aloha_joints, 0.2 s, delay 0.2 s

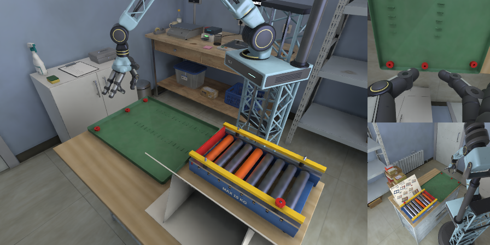R joints 13 40 2 97 1 41 -42, 758 -133 182, 4 3 -100, 87 50 5, 39, tips 0 -32 176, 30 125 157, 0 30 178, -30 122 159. Torso joints 625. Base. Camera 860 931 715, -30 -74 -60, -93 38 0
[0.228, 0.705, 0.038, 1.688, 0.013, 0.717, -0.732, 0.26, 0.000, -0.032, 0.176, 0.030, 0.125, 0.157, 0.000, 0.030, 0.178, -0.030, 0.122, 0.159, 0.625, 0.000, 0.000, 0.000]

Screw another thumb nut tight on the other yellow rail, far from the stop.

[0.253, 0.829, -0.004, 1.617, 0.050, 0.652, -0.681, 0.26, 0.000, -0.033, 0.176, 0.030, 0.125, 0.157, 0.000, 0.030, 0.178, -0.030, 0.125, 0.156, 0.625, 0.000, 0.000, 0.000]
